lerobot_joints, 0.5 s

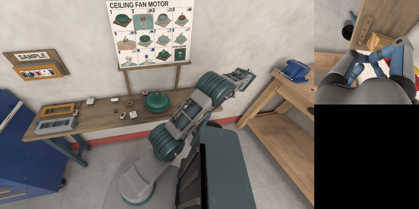R joints 124 11 38 74 -26 48 -23, -328 -593 119, 2 -40 -92, 1 -92 40, 0, tips 0 10 144, 20 0 124, 0 24 157, -21 0 124. Torso joints 515. Base. Head -78 48. Camera -44 86 706, 14 -66 -74, -98 -21 0
{"j1.pos": 124.1, "j2.pos": 10.6, "j3.pos": 38.0, "j4.pos": 74.4, "j5.pos": -26.4, "j6.pos": 48.1, "j7.pos": -23.0, "grip.pos": 0, "thumb_x.pos": 0.0, "thumb_y.pos": 10.0, "thumb_z.pos": 144.0, "index_x.pos": 20.5, "index_y.pos": 0.0, "index_z.pos": 124.2, "middle_x.pos": 0.0, "middle_y.pos": 24.4, "middle_z.pos": 157.1, "ring_x.pos": -21.0, "ring_y.pos": 0.0, "ring_z.pos": 124.3, "t1.pos": 515.5, "forward.pos": 0.0, "left.pos": 0.0, "turn_left.pos": 0.0, "pan.pos": -77.9, "tilt.pos": 47.6}

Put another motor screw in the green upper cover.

{"j1.pos": 124.5, "j2.pos": 11.1, "j3.pos": 45.7, "j4.pos": 72.1, "j5.pos": -24.7, "j6.pos": 43.1, "j7.pos": -28.8, "grip.pos": 0, "thumb_x.pos": 0.0, "thumb_y.pos": 10.0, "thumb_z.pos": 144.0, "index_x.pos": 20.7, "index_y.pos": 0.0, "index_z.pos": 124.4, "middle_x.pos": 0.0, "middle_y.pos": 24.5, "middle_z.pos": 157.0, "ring_x.pos": -21.0, "ring_y.pos": 0.0, "ring_z.pos": 124.2, "t1.pos": 515.5, "forward.pos": -0.2, "left.pos": 0.0, "turn_left.pos": 0.0, "pan.pos": -77.8, "tilt.pos": 47.6}
